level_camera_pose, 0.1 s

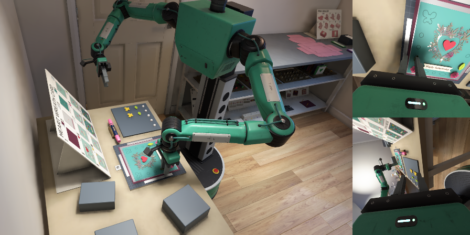R -269 721 1145, 39 44 -81, -18 90 40, 31. L 64 784 661, 0 100 0, -44 0 90, 20. Base. Camera 1666, 9 62 78, 99 -14 0
R433680536539544419482590540031 L516696415500600500456500590020 B500500500

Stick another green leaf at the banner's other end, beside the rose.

L516697415500600500456500590020
